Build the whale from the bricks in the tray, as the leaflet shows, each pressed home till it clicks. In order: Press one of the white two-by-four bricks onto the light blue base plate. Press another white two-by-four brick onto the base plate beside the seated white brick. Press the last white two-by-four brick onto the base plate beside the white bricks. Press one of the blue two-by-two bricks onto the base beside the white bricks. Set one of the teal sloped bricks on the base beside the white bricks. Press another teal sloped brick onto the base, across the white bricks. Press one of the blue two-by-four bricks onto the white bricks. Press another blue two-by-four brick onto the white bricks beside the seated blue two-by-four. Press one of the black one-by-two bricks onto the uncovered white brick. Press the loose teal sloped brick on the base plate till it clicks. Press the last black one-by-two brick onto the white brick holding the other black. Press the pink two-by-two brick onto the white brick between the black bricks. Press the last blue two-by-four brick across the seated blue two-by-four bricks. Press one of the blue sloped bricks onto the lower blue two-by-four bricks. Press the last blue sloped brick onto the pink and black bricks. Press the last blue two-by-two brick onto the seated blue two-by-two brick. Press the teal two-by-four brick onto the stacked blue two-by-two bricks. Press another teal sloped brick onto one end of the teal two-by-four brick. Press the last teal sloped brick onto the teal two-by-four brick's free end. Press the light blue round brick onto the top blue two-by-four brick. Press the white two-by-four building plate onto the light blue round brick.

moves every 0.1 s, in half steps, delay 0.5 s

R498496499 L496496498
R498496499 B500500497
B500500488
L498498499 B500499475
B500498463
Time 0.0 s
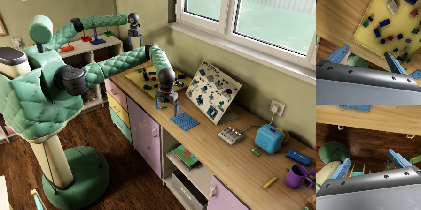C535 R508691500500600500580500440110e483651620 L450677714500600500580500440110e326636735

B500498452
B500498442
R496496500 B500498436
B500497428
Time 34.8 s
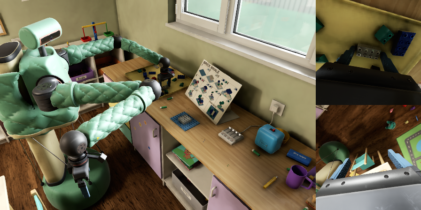C535 R426691388500600500524500403110e484651496 L508744651500600500417500445076e407670725

L499496502500500500490
L499484502500500500490
L497458501
L501444485
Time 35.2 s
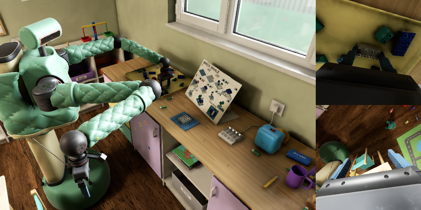C535 R426691388500600500524500403110e484651496 L509744651500600500417500445063e407670725

L512446457
L522458428e553484452
L528470407e565492436
L531478397e569502427
L531482393e570498421
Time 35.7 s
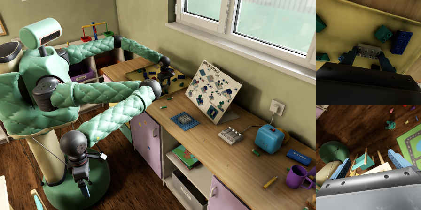C535 R426691388500600500524500403110e484651495 L509739651500600500417500445063e408667725

L529490392e568506417
L532486395499498497500e564508416
Re502508514 L532490395e562506410
L531494397e559510408
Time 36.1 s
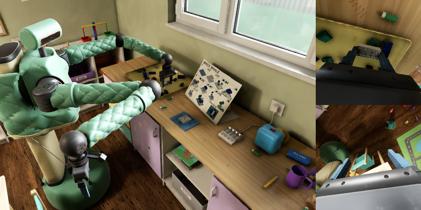C535 R426691388500600500524500403110e484651496 L514731634499600500417500445063e419664714

L532494391e558508401
L530494394e555506398
L531496393e550512395
L529498396e547516392
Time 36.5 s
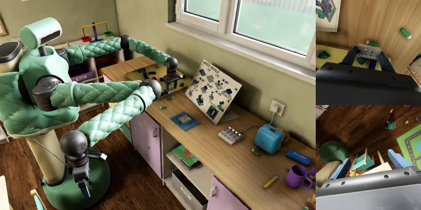C535 R426691388500600500524500403110e484651496 L522729612500600501417500444063e432663697

L530500394e542514387
L531502397e537516384
L531504393e534516376
L530506394e529518374
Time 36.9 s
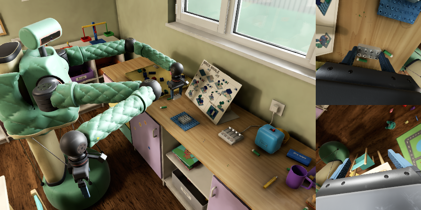C535 R426691388500600500524500403110e484651496 L529728588500600501417500444063e444663677

L530512394e523524368
L532512400500498500500e516520363
L523518418
L514524444
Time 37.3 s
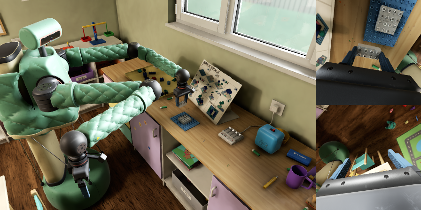C535 R426691388500600500524500403110e484650496 L537729565499600500417500444063e452664655

L508516475499500497500
L502506492
hold
hold
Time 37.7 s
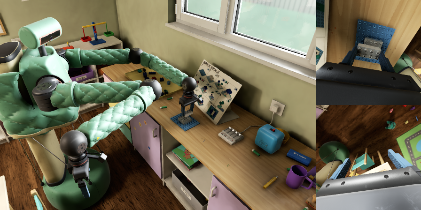C535 R426691388500600500524500403110e484651496 L544733543499600501418499443063e455667630

hold
L495504502
L494510504
L496514504
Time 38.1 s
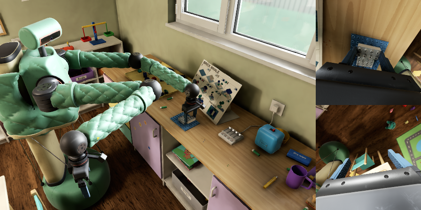C535 R426691388500600500524500403110e484651496 L546736537500600500418500443063e456669626

L496516503
L497516501
L497512501
L496506503
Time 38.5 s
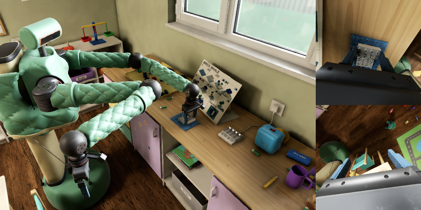C535 R426691388500600500524500403110e484651496 L546737537500600501417500443063e456670626

L496506503
L496506503
L497506501
L497510501
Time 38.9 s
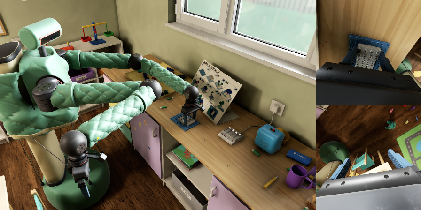C535 R426691388500600500524500403110e484651496 L546741537500600501418500443063e455672626

L497518501
L497524501e498518477
L497526501
L497512501
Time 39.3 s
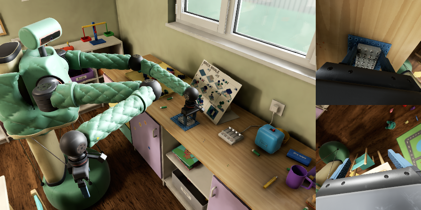C535 R426691388500600500524500403110e484651496 L545743537500600500418500443063e455673626

L497502501
L497500501
hold
hold
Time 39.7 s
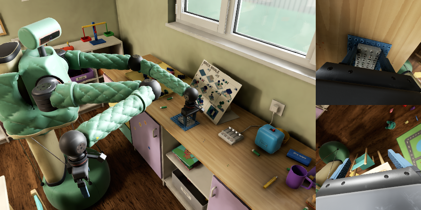C535 R425691388500600500524500403110e484651496 L545744537500600500418500443063e455673625

L496500503500500500510
hold
hold
hold
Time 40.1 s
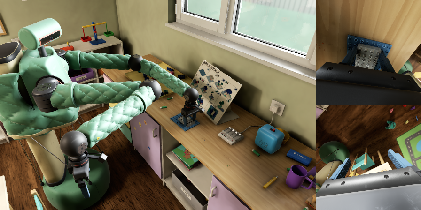C535 R426691388500600500524500403110e484651496 L546744537500600500418500443063e455673626

L497492501
L497476501
L496460504
L485452526500498500500
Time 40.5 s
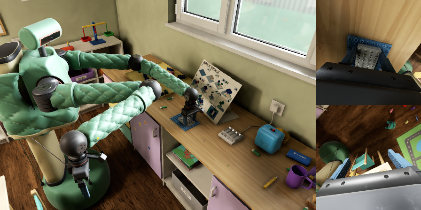C535 R426691388500600500524500403110e484651496 L546744537500600500418500443073e455673626

L473456549500496500500e498484548
L464464574500494500500e494486575
L457470588499494502500e490492589
L455478596499494502500e484498595
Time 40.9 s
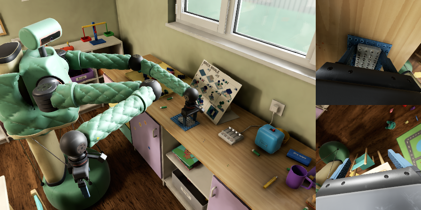C535 R426691388500600500524500403110e484651496 L546741537500600500418500443073e455671627

L452482597500494500500e480502595
L453486595500494500500e474504592
L452486597499494502500e470496592
L452492597499494502500
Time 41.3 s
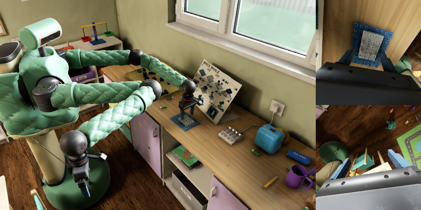C535 R426691388500600500524500403110e484651496 L540733549501600501420501441073e454666646

L453492595501494503500
L453490600501494503500
L451490599500494500500e456498585
L451492599500492500500
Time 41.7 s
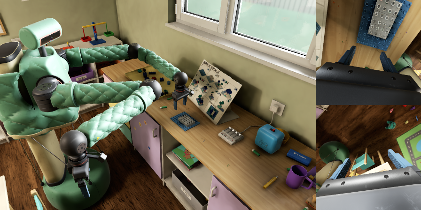C535 R426691388500600500524500403110e484651496 L530730570501600500422501437073e447664670

L453492595
L453496595501494503500
L454496598500492500500e448504570
L453496600500492500500e442496572
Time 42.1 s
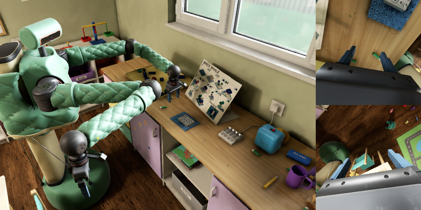C535 R426691388500600500524500403110e484651496 L520728590500600500425500434073e437663690

L453496595500494500500
L454498593501494503500
L452498597501494503500
L453498595500494500500e432504560
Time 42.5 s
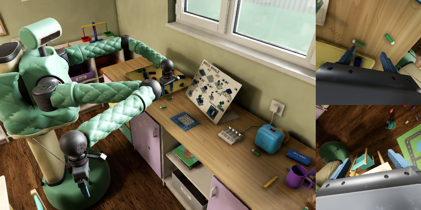C535 R426691388500600500524500403110e484651496 L509727611500600500429500430073e424663709

L452500597500494500500e429500558
L452500597500494500500e429502554
L454500593500494500500e431504549
L454502598500494500500
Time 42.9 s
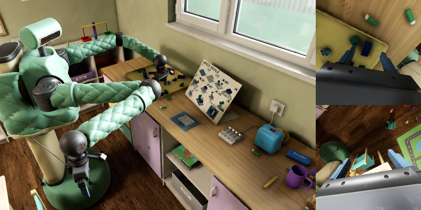C535 R426691388500600500524500403110e484651496 L499727632500600500432500426073e409662724

L455502596500494500500
L453506595499494502500
L454508593500494500500e430502534
L455510591502494501500
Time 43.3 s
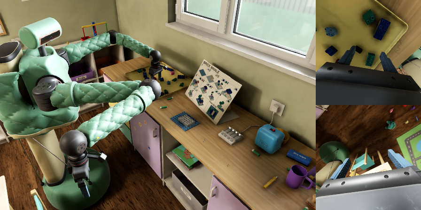C535 R426691388500600500524500403110e484651496 L489728652501600500436501423073e391662737

L458512584502494501500
L469518563500494500500
L481518538
L489510517
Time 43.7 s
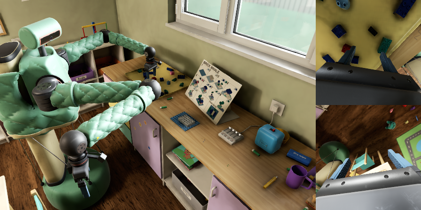C535 R426691388500600500524500403110e484651496 L479729673500600500439500421073e373663746

L496502504
hold
hold
hold
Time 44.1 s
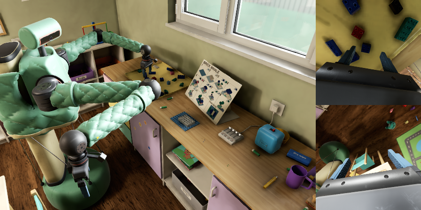C535 R425691388500600500524500403110e484651496 L471733689501600500443500418073e361664751

hold
L499496497
L500496496
hold
hold
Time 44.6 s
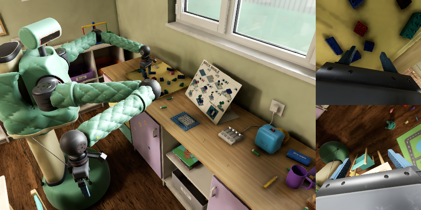C535 R426691388500600500524500403110e484651496 L471734690500600500443500418073e360665751

hold
L498504499500500500471
L498512499
L498518499
L498524499
L498526499
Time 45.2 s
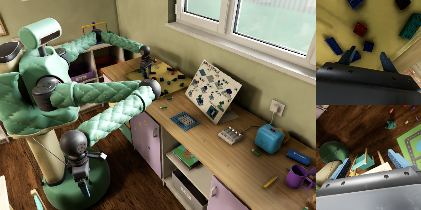C535 R426691388500600500524500403110e484651496 L471734690500600500443500418073e360664751

L498526499
L498522499e513506495
L498518499
L498506499
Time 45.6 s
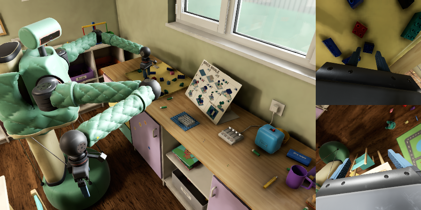C535 R426691388500600500524500403110e484651496 L471738690500600500443500418044e361666751

hold
L498498499
hold
hold
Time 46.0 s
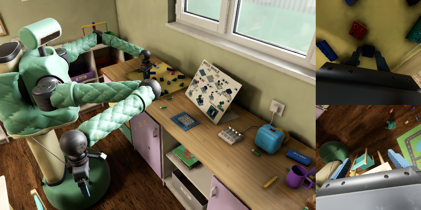C535 R426691388500600500524500403110e484652496 L471744690500600500443500418044e361667750

hold
L498496499500500500460
L498496499500500500460
L498496499500500500460
L498498499500500500469
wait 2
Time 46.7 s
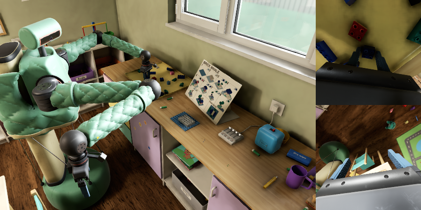C535 R426691388500600500524500403110e484652496 L471744690500600500443500418044e361668750

L498482499
L498456499
L505442485
L516448459500502500500
L529460432502506501500e568490476
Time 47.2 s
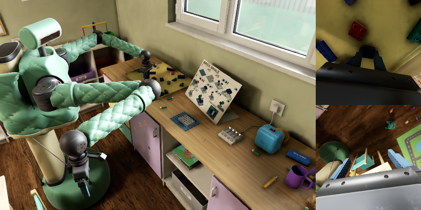C535 R426691388500600500524500403110e484652496 L471744690500600500443500418031e361668750

L537474416502508501500e586488467
L540480406500508500500
L541484404500506500500
L541486404498506499500
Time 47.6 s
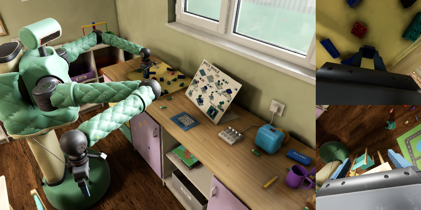C535 R425691388500600500524500403110e484652496 L472736688500600500443500418031e364665750

L540490406498508499500e587500449
L540490406500508500500e587496447
L541490404501508498500
L541494404500508500500
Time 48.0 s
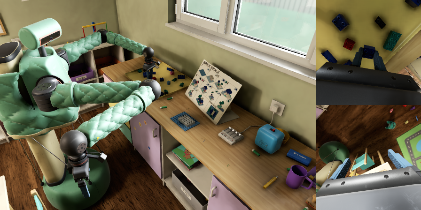C535 R426691388500600500524500403110e484652496 L480731669500600500438500421031e381663742

L541492404498506499500
L539494408498506499500e578502432
L539496403501508498500
L541496404501508498500
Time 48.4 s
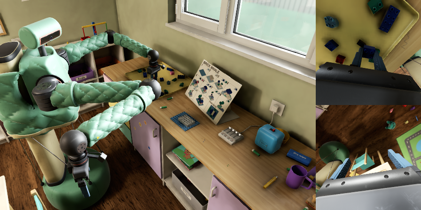C535 R426691388500600500524500403110e484652496 L490729649500600500434500425031e399663732

L540498406498508499500
L540498406498508499500e569506418
L541498409501506498500
L541498409501506498500
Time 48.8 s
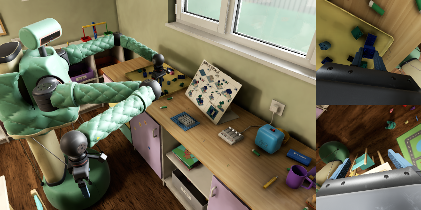C535 R426691388500600500524500403110e484651496 L499729628499600500430500429031e415662718

L539500408498508499500
L539502408498508499500e556510405
L540504406499508497500e553506401
Re501504512 L541504404499508497500
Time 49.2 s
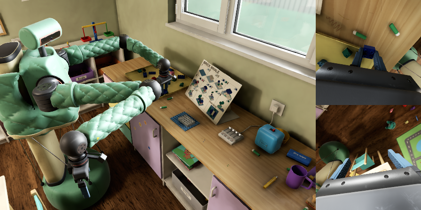C535 R426691388500600500524500403110e484652496 L509729607499600500426500433031e430663701

L537508407500506500500
L538506409500506500500
L536516413499508497500
L530516430499506497500
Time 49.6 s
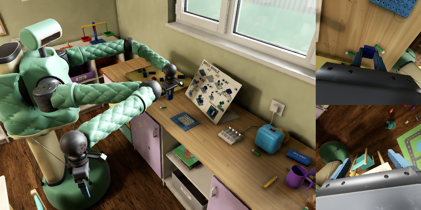C535 R426691388500600500524500403110e484651496 L518729587499600500422500437031e441663683

L519520453
L509516478499502497500
hold
hold
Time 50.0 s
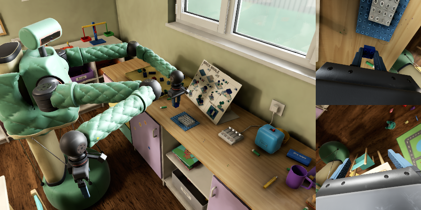C535 R426691388500600500524500403110e484651496 L528732566499600500419499441031e449666662

L499496502500500500500
hold
hold
hold
